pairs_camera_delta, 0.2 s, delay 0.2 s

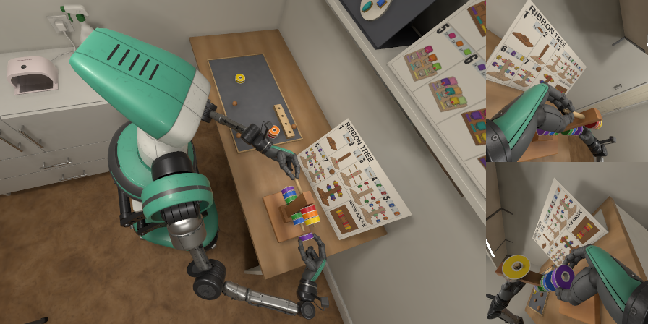R 239 288 853, -33 -90 29, 89 -19 42, 46, tips 15 15 124, 24 76 125, 6 77 125, -10 43 56, -22 42 51. L 183 52 838, 28 91 -32, -90 13 -42, 0, tips 17 -41 123, 24 -54 125, 5 -55 124, -10 -43 56, -22 -42 51. Base. Camera 1783, 13 -42 -90

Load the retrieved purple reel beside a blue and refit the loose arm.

R: position x=+0 y=+0 z=+0 grip=-15 thumb thumb_x=+1 thumb_y=+14 thumb_z=-2 index index_x=-2 index_y=-6 index_z=-1 middle middle_x=+0 middle_y=-7 middle_z=-2 ring ring_x=+0 ring_y=+0 ring_z=+0 little little_x=+1 little_y=-1 little_z=+1 | L: position x=+2 y=+8 z=-4 rotation rx=+0.0 ry=-0.1 rz=+0.0 thumb thumb_x=+0 thumb_y=-15 thumb_z=-6 index index_x=-3 index_y=+9 index_z=-3 middle middle_x=+0 middle_y=+8 middle_z=-4 ring ring_x=+0 ring_y=+0 ring_z=+0 little little_x=+0 little_y=+0 little_z=+0 | base forward=+0 left=+0 turn_left=+0.0
